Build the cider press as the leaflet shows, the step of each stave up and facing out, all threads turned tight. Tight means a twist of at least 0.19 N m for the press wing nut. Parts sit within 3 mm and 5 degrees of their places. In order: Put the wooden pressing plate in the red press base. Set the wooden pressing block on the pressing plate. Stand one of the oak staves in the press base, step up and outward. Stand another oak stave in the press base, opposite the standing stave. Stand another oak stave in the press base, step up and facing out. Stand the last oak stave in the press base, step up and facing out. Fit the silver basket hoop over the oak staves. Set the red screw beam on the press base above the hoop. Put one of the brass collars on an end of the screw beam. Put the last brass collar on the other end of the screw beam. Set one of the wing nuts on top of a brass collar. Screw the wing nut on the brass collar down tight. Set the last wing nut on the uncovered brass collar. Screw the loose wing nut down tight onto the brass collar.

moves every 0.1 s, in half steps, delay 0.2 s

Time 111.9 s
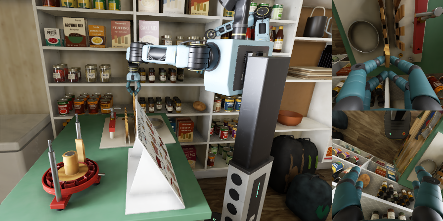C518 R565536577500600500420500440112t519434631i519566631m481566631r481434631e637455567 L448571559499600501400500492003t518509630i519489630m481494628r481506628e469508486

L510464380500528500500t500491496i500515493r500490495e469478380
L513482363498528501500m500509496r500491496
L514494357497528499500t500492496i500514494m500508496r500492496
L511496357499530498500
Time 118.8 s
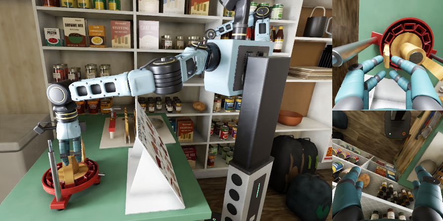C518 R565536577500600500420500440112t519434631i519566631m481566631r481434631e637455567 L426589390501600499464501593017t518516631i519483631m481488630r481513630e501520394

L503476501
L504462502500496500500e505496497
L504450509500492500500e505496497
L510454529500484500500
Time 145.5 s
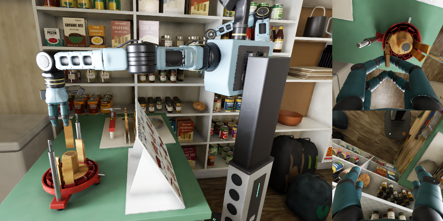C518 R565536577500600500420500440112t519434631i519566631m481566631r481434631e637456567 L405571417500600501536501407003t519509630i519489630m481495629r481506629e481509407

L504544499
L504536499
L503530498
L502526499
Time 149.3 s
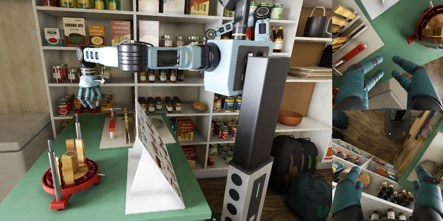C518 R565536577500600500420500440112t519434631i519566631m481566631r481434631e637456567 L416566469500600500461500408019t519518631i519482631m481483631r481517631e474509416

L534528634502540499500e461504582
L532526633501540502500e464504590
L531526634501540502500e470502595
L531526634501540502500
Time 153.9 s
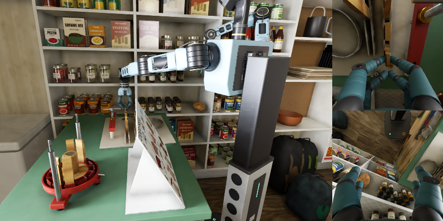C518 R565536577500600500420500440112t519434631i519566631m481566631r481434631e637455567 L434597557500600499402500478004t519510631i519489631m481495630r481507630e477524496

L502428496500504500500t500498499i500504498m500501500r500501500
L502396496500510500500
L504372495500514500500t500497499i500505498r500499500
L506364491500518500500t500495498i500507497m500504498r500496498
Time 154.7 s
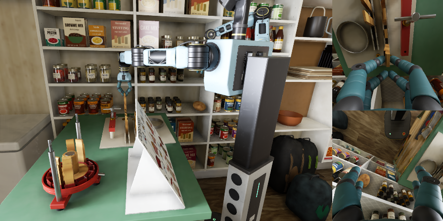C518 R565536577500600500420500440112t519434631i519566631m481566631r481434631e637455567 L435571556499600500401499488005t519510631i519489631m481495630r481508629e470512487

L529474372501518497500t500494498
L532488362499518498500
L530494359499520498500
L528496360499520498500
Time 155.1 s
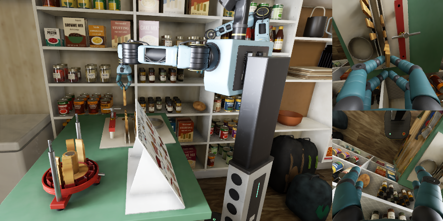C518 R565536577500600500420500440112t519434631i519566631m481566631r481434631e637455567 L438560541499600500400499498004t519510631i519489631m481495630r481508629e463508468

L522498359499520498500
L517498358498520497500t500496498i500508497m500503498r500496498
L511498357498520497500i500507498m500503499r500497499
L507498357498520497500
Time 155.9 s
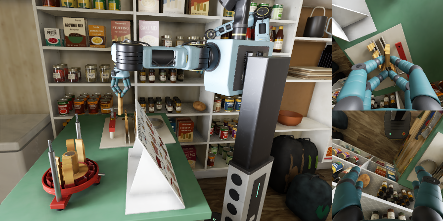C518 R565536577500600500420500440112t519434631i519566631m481566631r481434631e637456567 L443559494499600501402499521005t519510631i519489631m481495630r481508629e470509422

L488496358499518498500t500495498i500509496m500504498r500495498e576510419
L488498358499520498500i500508496r500496498e577512428
L488498358499520498500t500496499i500507497m500503499r500497499
L488498358498520501500
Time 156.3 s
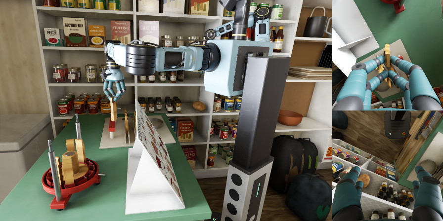C518 R565536577500600500420500440112t519434631i519566631m481566631r481434631e637456567 L440558471500600500405499531004t519510631i519489631m481495630r481507630e482510406

L486496359498520501500
L486496359498518501500i500506498m500503499r500498499e566508462
L486496359498518501500t500497498i500505498m500501499r500499499
L486496359498518501500t500498499i500504499m500500499r500500499
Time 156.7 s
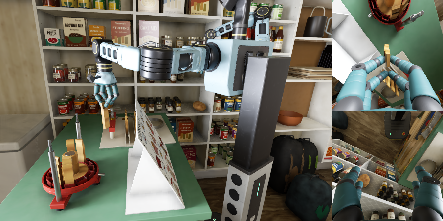C518 R565536577500600500420500440112t519434631i519566631m481566631r481434631e637456567 L438558447500600501409500542005t519510631i519489631m481494630r481508630e495511396

L486496359497520499500i500503499m500499500r500501500
L489496360497520499500t500496499i500507498m500503499r500497499e536500485
L489496363498520501500t500493497i500512495m500508497r500492497e527498489
L489494370498518501500t500492497i500513494m500510496r500490496e517500493
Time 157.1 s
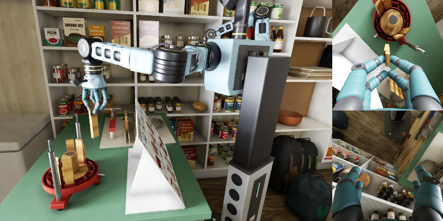C518 R565536577500600500420500440112t519434631i519566631m481566631r481434631e637455567 L435558424500600500414500552006t519511631i519489631m481493630r481508630e504512392

L492494392498514501500t500493497i500511495m500507497r500493497
L493496422498510501500t500494498i500510496m500506498r500494498
L497498456t500495498i500508497m500504498r500496498
Lr500496499
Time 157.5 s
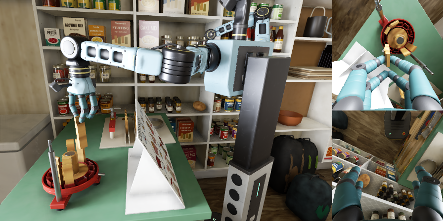C518 R565536576500600500420500440112t519434631i519566631m481566631r481434631e637456567 L433557402500600501420500560004t519510631i519490631m481495629r481507629e508512390

Lt500496498i500507497m500503498r500497499
Lt500496499i500506498m500502499r500498499
hold
Li500507497m500503498r500497498
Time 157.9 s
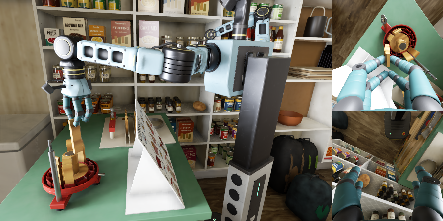C518 R565536577500600500420500440112t519434631i519566631m481566631r481434631e637456567 L432557396500600500422500562005t519510631i519489631m481495630r481508630e508511390

Li500507497m500503499r500497499
Lt500497499i500505498m500501500r500499500
L502498503i500504498
Lt500498499i500503499m500500501r500500501
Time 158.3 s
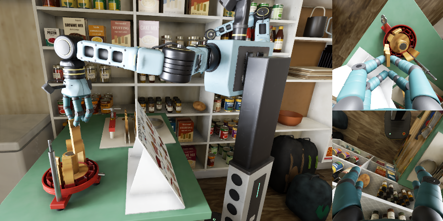C518 R565536577500600500420500440112t519434631i519566631m481566631r481434631e637456567 L432557396500600500422500562005t519510631i519489631m481494629r481508629e508511390

Lr500501500
Li500503499m500499500r500501500
Lt500499500
Li500502499r500501500
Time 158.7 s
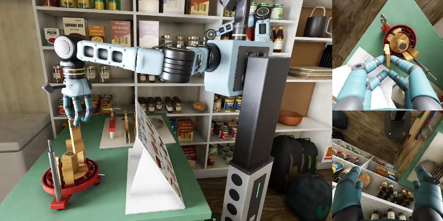C518 R565536577500600500420500440112t519434631i519566631m481566631r481434631e637456567 L432557397500600500422500562006t519510631i519488631m481493631r481509630e508511390

Li500503499
L501506502t500498499
L499518503497502499500
L499544503
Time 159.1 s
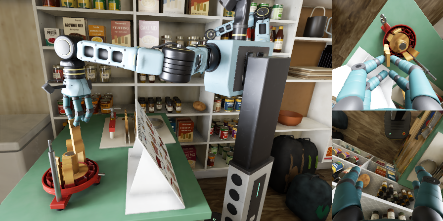C518 R565536577500600500420500440112t519434631i519566631m481566631r481434631e637456567 L432557397500600500422500562006t519511632i519488631m481493630r481510630e508511390

L501574502t500497499i500505498m500502499r500498499e503516501
L503596501t500496499i500507498m500504499r500496499e503522501
L503604501t500495498i500508497m500504498r500495498e501524502
L503592501e499522503
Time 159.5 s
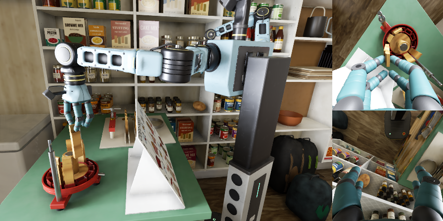C518 R565536577500600500420500440112t519434631i519566631m481566631r481434631e637456567 L432564397500600498422501563006t519511631i519488631m481493630r481510630e508512390

L503572501t500496499i500505498m500502500r500498500e495516503
L504552502t500497499m500501500r500499500e499516503
L506540501t500498499i500504498m500501500e497512502
L504534499i500503499m500499500r500500499
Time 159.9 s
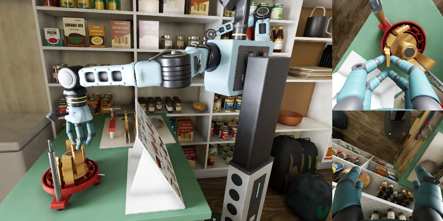C518 R565536576500600500420500440112t519434631i519566631m481566631r481434631e637456567 L431580397500600499422501563005t519510631i519489631m481494630r481508630e507516391

L503530498t500498499r500501500
L502524499i500503499
Lt500497499i500505498m500502499r500498500
L503504501t500496499i500507498m500503499r500497499
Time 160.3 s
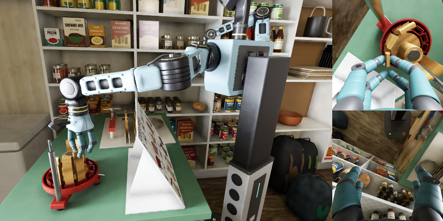C518 R565536577500600500420500440112t519434631i519566631m481566631r481434631e637456567 L432587397500600499422501563006t519510631i519488631m481493630r481509630e507518391

hold
hold
Lt500497499i500505498m500501500r500499500
Lt500498499i500503499
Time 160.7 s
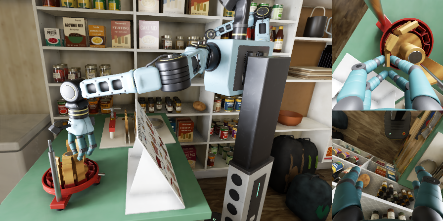C518 R565536577500600500420500440112t519434631i519566631m481566631r481434631e637456567 L431589397500600498422501563005t519510631i519489631m481494630r481508630e506518391

Lt500499500i500501500m500501500r500499500
Lt500501500i500499500m500499500r500501500
Lt500503500i500497500m500497500r500503500
Lt500505500i500495500m500495500r500505500
Lt500506499i500494499m500491500r500507500
Lt500504500i500496500
Lm500494501r500504501
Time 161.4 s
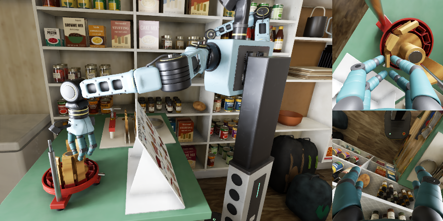C518 R565536577500600500420500440112t519434631i519566631m481566631r481434631e637456567 L432589397500600498422501563011t519513631i519486632m481491630r481511630e506518391

L504496499r500503501
L504482499
L504464502
L504452509500510500500m500499500
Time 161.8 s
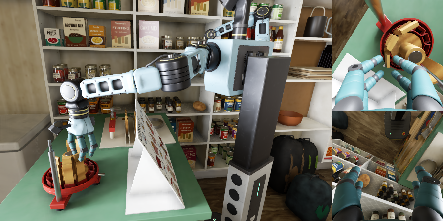C518 R565536577500600500420500440112t519434631i519566631m481566631r481434631e637456567 L432589397500600499422501563019t519518631i519482632m481484631r481516631e506518391

L504450524501522502500
L509466556500540500500e502496499
L514486588500554500500e494498502
L517502617500566500500e485500506
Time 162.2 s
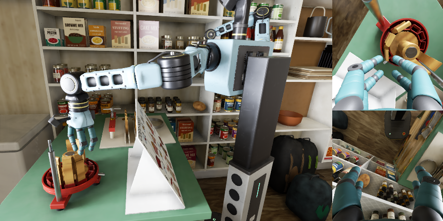C518 R565536577500600500420500440112t519434631i519566631m481566631r481434631e637456567 L432582399500600499426501567019t519518631i519482632m481483631r481517631e507516391

L518508633502574499500e475498510
L521510641502578499500e464498515
L520510643502580499500e459500518
L520512643502580499500
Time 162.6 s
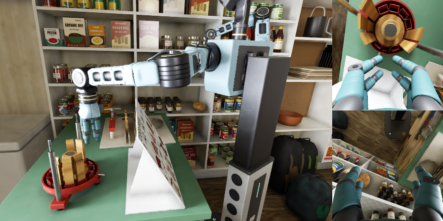C518 R565536577500600500420500440112t519434631i519566631m481566631r481434631e637456567 L434581416499600498453501588019t519518631i519482632m481483631r481517631e506515391

L520512643503580501500
L522512642502580499500
L522510642502582499500e429496546
L522510642502582499500
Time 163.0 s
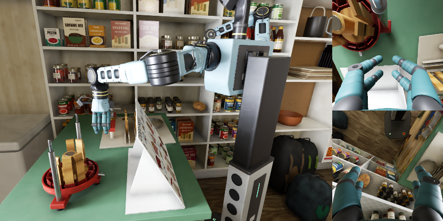C518 R565536577500600500420500440112t519434631i519566631m481566631r481434631e637455567 L436583440499600499497501600019t519518631i519482632m481483631r481517631e497515395

L520510643503580501500
L520510643502580499500
L520512643502580499500
L520512643502580499500
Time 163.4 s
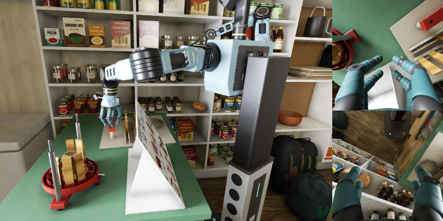C518 R565536577500600500420500440112t519434631i519566631m481566631r481434631e637456567 L439585464499600499543501590019t519518631i519482632m481483631r481517631e485513404

L520512643502580499500
L521510641503580501500
L522508635503576501500
L518506611503562501500e461492599
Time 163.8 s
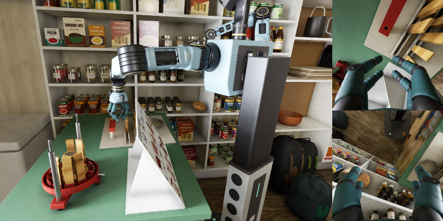C518 R565536577500600500420500440112t519434631i519566631m481566631r481434631e637456567 L442588488500600499579501561019t519518631i519482632m481483631r481517631e471511420

L514504580502544499500
L507502546503526501500
hold
L503498505
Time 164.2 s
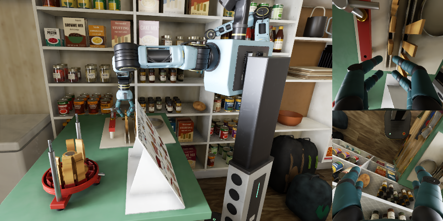C518 R565536577500600500420500440112t519434631i519566631m481566631r481434631e637455567 L445589508500600499596500527019t519518631i519482632m481483631r481517631e464510437

hold
L502498499500500500500
hold
hold
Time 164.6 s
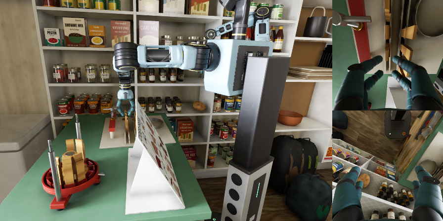C518 R565536577500600500420500440112t519434631i519566631m481566631r481434631e637455567 L445590510500600500598500522019t519518631i519482632m481483631r481517631e464510439

L502510499
L503524498500498500500
L503534498
L502534499500498500500t500494500i500506500m500505500r500495500
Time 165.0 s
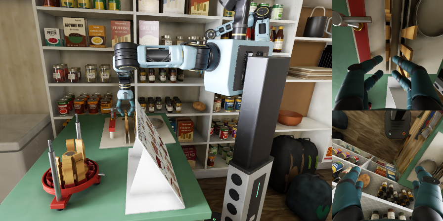C518 R565536577500600500420500440112t519434631i519566631m481566631r481434631e637456567 L445590510500600500598500522019t519518631i519482632m481483631r481517631e464510440

L501526497
L502516499t500494500i500507500m500506500r500495500
Lt500496498i500506497m500505498r500495498
Lt500489495i500517492m500516493r500484493
